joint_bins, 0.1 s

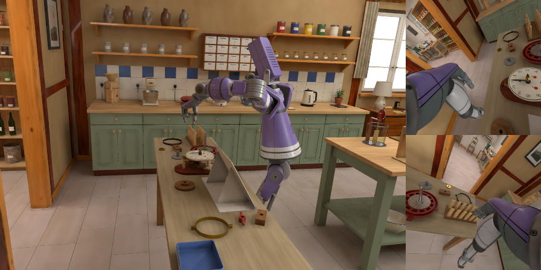R joints 106 97 -79 115 94 -69 4, 375 -401 373, 0 0 -100, 97 26 0, 96, tips 15 -12 123, 21 106 124, 4 106 125, -13 107 122. L joints 38 114 -28 116 111 -46 -2, 369 402 372, 0 0 -100, -97 26 0, 34, tips 15 -13 124, 15 -80 125, 7 -44 74, -10 -40 66. Torso joints 528. Base. Camera -398 1919 779, 39 -88 -27, -91 -42 5

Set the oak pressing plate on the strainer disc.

128 128 128 128 128 128 128 255 128 128 128 128 128 128 128 128 128 128 128 128 128 128 128 128 128 128 128 89 128 128 128 128 128 128 128 128 128 128 128 128 128 129 131 141
